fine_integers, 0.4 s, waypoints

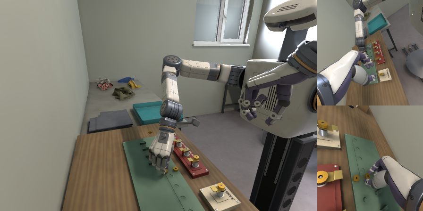R 552 -8 26, 3 2 -100, 65 76 4, 6, tips 15 31 125, 15 61 126, 6 43 74, -10 40 66, -21 39 59. L 379 180 293, 0 0 -100, -23 97 0, 25, tips 15 -27 124, 24 -67 125, 6 -67 125, -10 -40 66, -21 -39 59. Base. Camera 740 439 457, -32 -88 -35, -94 34 0
55215,-820,2606,10777,29327,511,635,1520,3087,12509,1548,6114,12571,635,4332,7397,-981,4047,6572,-2144,3885,5905,37857,18020,29275,-3588,31165,42,2496,1508,-2675,12395,2379,-6661,12537,627,-6680,12513,-951,-4045,6578,-2148,-3917,5936,0,0,0

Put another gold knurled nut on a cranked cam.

55018,-1152,6726,9859,29693,588,0,1575,4146,12243,1676,5275,12308,640,4350,6894,-977,4045,6050,-2047,4022,5550,37974,18030,29254,-3588,31175,42,2522,1519,-2653,12398,2424,-6729,12532,627,-6730,12499,-954,-4051,6526,-2132,-3918,5942,0,-5,-1
